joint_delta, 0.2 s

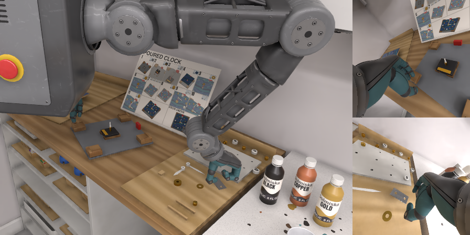R joints 6 99 -81 132 -2 -66 154, 177 -499 938, 1 0 -100, 42 -91 0, 20, tips 17 22 106, 17 72 107, 6 44 74, -10 40 66. L joints 36 28 -74 114 6 -88 77, 432 28 995, 0 0 -100, -100 -5 0, 30, tips 15 -24 124, 24 -69 125, 6 -69 125, -10 -40 66. Torso joints 621. Base. Camera -572 -344 1522, 89 0 -45, 3 -100 6

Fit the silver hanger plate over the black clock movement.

R500494501495507494497500t500500500i500500500m500500500r500500500 L500500500500500500500501t500500500i500500500m500500500r500501500 B500500500
